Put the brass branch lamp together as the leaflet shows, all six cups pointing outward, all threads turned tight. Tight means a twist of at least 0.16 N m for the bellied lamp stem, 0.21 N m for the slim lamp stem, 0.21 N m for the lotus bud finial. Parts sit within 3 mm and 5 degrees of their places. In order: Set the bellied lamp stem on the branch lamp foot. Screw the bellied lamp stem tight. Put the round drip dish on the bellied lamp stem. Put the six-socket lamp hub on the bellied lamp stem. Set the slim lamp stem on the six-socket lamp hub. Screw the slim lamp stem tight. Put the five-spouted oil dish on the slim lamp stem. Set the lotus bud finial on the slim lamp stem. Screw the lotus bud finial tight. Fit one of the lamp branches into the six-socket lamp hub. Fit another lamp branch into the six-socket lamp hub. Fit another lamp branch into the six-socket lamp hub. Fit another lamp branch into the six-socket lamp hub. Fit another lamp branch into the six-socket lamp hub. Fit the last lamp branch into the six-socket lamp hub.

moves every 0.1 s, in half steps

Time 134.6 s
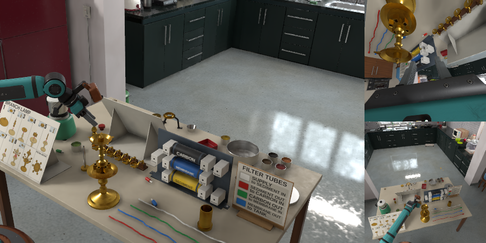C528 R414707634559578520464503593048

R462536648499470504500
R465544648499470506500
R465550647499470506505
R465552647500470504500
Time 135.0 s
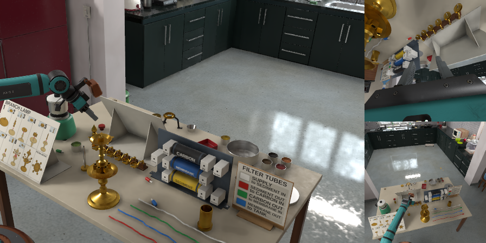C528 R409713658554580528450503586053

R465556644500470504500
R465556644500470504500
R465558641499470504500
R464562641499470504500
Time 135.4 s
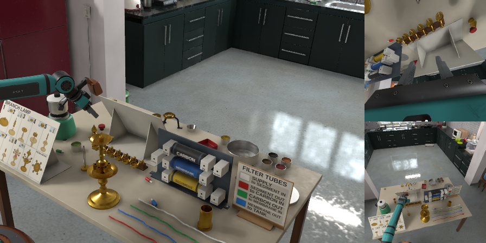C528 R404722680547581535437503577053

R461566639502470504500
R460570636502470504500
R456576630503470503500
R451582625504468502500
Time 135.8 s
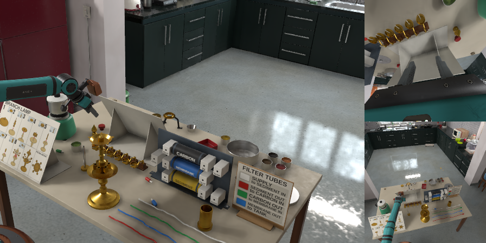C528 R398733702539582542425502566053

R447588619504468499500
R445594614504468499500
R445596610504468499500
R447600608504466499500
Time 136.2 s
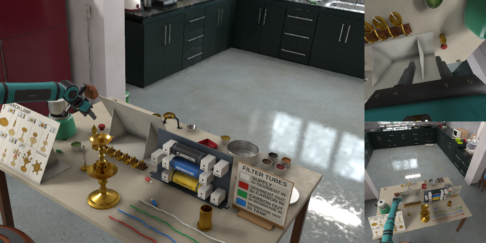C528 R390748720532581549415502552053

R454600608504466500500
R464600609503464501500
R478598605503468501500
R491592594503472501500
